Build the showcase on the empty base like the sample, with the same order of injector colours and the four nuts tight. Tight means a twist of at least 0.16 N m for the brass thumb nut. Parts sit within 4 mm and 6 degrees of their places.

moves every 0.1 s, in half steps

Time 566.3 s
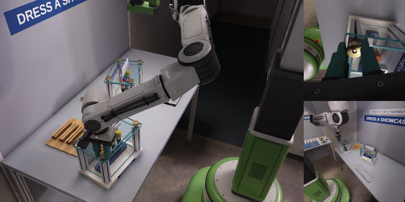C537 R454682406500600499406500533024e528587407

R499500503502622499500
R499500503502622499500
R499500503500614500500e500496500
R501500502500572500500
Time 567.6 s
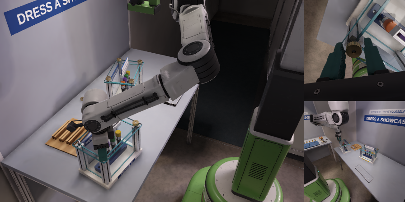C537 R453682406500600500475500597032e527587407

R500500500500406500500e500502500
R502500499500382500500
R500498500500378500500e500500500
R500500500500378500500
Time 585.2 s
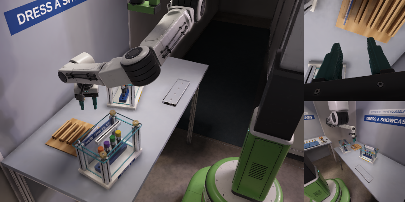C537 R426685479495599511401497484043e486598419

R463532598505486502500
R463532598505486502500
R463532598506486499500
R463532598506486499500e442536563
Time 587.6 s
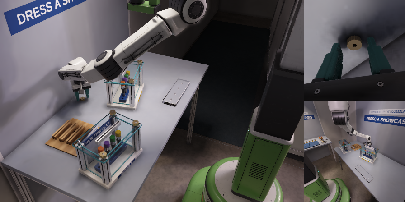C537 R400722544490597521410500455043e455629474

R500522500
hold
hold
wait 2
R500500500500498500460
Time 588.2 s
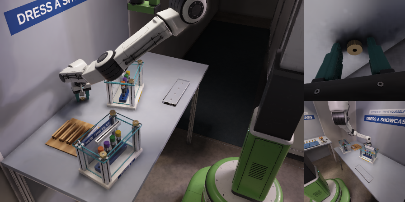C537 R400724544490597521411500455043e455630476

R500500500500498500460
R500498500500500500460
hold
hold
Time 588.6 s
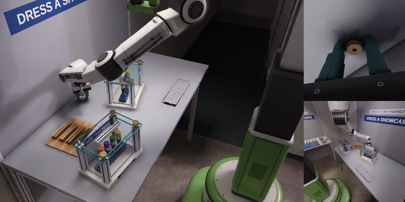C537 R400724544489597521411500455033e455630476

R500500500500500500462
hold
hold
R502496499
R501470493500494500500
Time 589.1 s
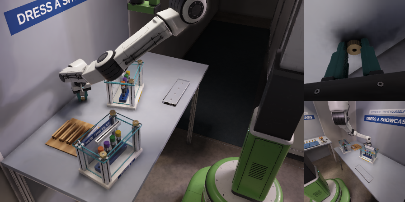C537 R400724544489597521411500455025e455630475

R503444483501486502500e494470459
R509440458500464500500
R513452434500444500500
R513460421500434500500
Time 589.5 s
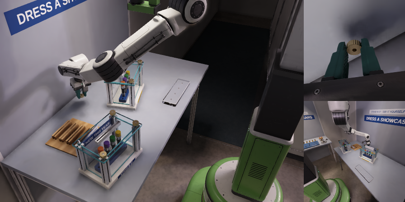C537 R401713535484597518425499434025e457625463

R515466420499432498500e531486434
R517468419499430498500e531488441
R517470419500430500500e536494445
R517470419500430500500e538498449
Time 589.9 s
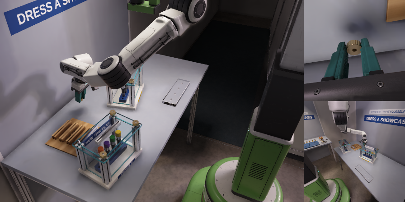C537 R405706518477597508466500406025e464623449

R517468419500430500500e538498455
R517468419499430498500e538498459
R519468420502432499500e537500462
R519470420500432500500e538502464
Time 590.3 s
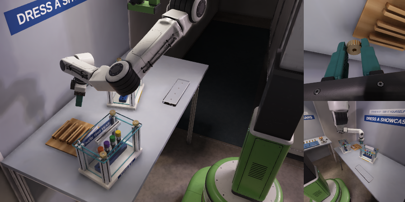C537 R408699500476597496517500401025e473622440

R518470418500430500500e536502469
R519468420499430498500
R521468419499432498500
R522470421500432500500
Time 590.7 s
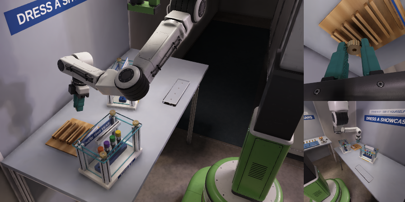C537 R412692483482597485563500422025e481623433

R522470421500430500500e533500480
R520468422500430500500e528496480
R520468422499432498500e527498483
R522470421499432498500e528500484
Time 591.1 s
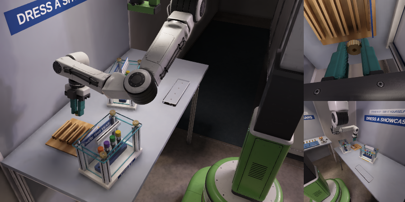C537 R417686466492597478593500464025e488623429

R523468423500432500500e526498485
R523468423500432500500e526500485
R523470423500432500500e522494485
R522470425499432498500e516470477
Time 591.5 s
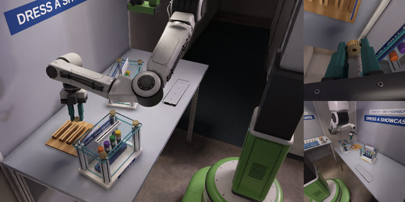C537 R421679449503597477599500514025e494623426

R522468425499430498500e509448469
R521468423498430501500e513454472
R521468423498432501500e517460474
R520474426500434500500e515468480
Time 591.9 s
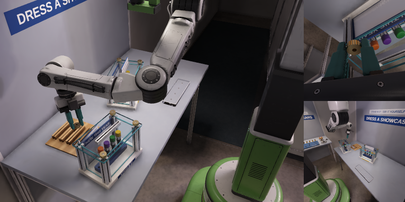C537 R426673433515597481579500561025e496613420

R519484433500438500500
R513512454500456500500
R508534476500476500500
R502530490
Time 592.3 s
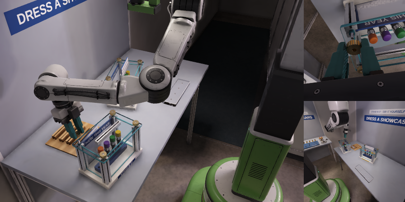C537 R429674423520597488555499584025e499614419

hold
R500500500500500500500
hold
R501500502
R500504500
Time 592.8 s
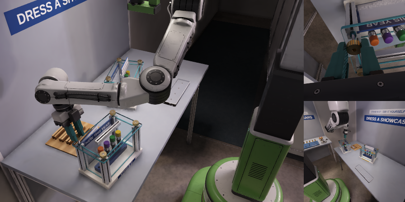C537 R429676422520597488554499584025e499614419

R500508500498500501500
R500510500
R502508499
R502508499
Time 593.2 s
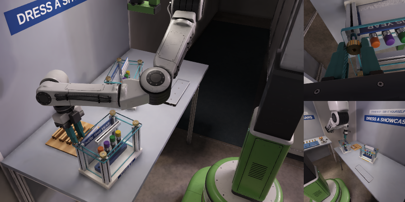C537 R429678422520597487554500584025e499615420

R500508500
R500508500
R500508500
R500508500
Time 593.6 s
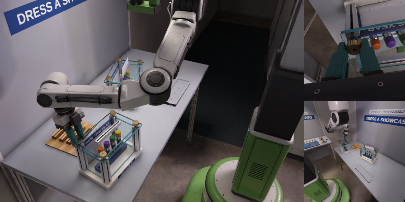C537 R429680422520597487554500584025e499616420

R500508500
hold
hold
R500502500500500500510
R500502500500500500507
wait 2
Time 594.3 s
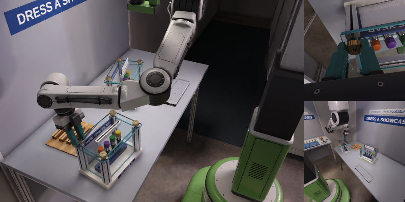C537 R429681422520597487554500584025e499617420

hold
hold
R501500502502500504500
R498500501507500510500
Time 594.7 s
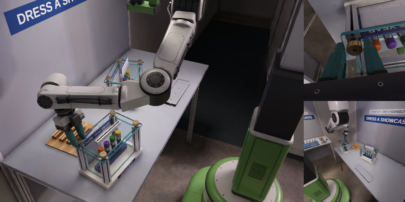C537 R429681422519597488554500584032e499617420

R498502501510500517500e534508493
R498502501513500523500
R500502500512500521500
R500502500512500516500
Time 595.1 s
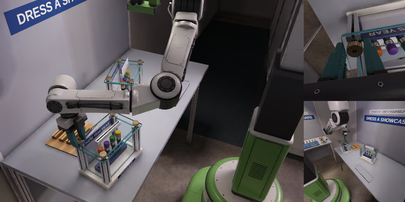C537 R428682422505600496554500584032e508620419

R499502503508500512500
hold
R500498500501500502500
hold
